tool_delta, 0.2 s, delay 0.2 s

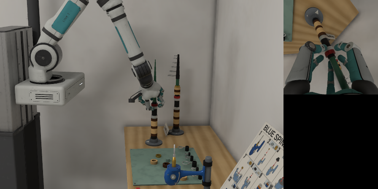R 62 480 1729, 24 76 61, 28 -65 70, 44, tips 0 -30 147, 28 -9 147, 18 24 147, -17 24 147, -29 -9 146. Camera 681, 0 25 97, 100 -1 0

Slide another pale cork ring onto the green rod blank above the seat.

R499489472503500498503t500499500i502499500m502502500r499502500l499499500
